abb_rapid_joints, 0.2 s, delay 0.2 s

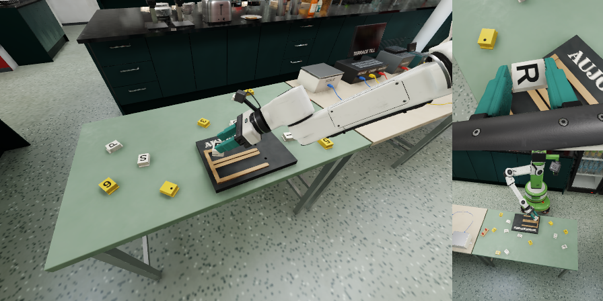R joints 65 106 -130 118 23 7 -122, 842 -11 135, 44 64 -63, 83 -56 1, 43. Torso joints 375. Base. Head -29 47. Camera 512 156 496, 60 -33 -73, -48 -87 0
MoveAbsJ [65.5,106.2,-129.7,117.9,22.9,7.1,-121.9], vmax, fine, tool0;
g_MoveTo 42.7;
Set_torso [374.6];
Set_base [0.0,0.0,0.0];
Set_head [-29.0,47.1];

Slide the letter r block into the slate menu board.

MoveAbsJ [65.3,105.1,-136.4,91.9,6.0,43.9,-118.5], vmax, fine, tool0;
g_MoveTo 34.0;
